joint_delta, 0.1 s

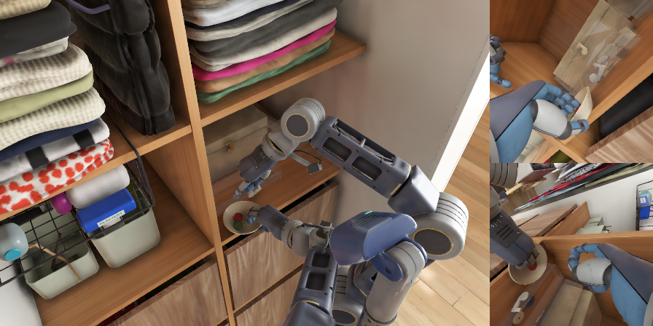R joints -38 -26 -15 96 11 77 -71, 450 -41 165, 39 -16 -91, 10 99 -13, 0, tips 28 65 79, 24 93 102, 4 34 53, -8 32 49. L joints -29 -28 36 137 -65 63 106, 429 -42 24, 57 14 -81, -80 -15 -59, 23, tips 13 -22 104, 18 -57 106, 3 -58 106, -10 -58 102. Torso joints 334. Camera -35 292 804, 60 -39 -70, -58 -81 -5

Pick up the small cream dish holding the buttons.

Rt500500500i500500500m500500500r500500500 L504498501508495497514488t500494500i500507500m500506500r500505500
